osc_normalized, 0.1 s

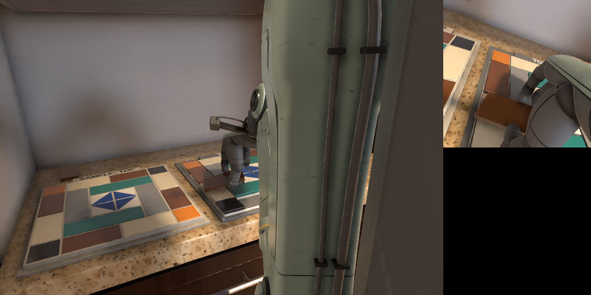R 471 -85 38, 16 19 -97, 96 -27 11, 26, tips 22 25 129, 23 86 131, 8 54 76, -14 52 67. Base. Camera -129 171 341, 88 -36 -32, -39 -92 -3

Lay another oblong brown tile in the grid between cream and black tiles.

[-0.079, -0.053, -0.002, 0.013, -0.008, 0.086, 0.83, 0.000, 0.000, 0.000, 0.000, 0.000, 0.000, 0.000, 0.000, 0.000, 0.000, 0.000, 0.000, 0.000, 0.000, 0.000]
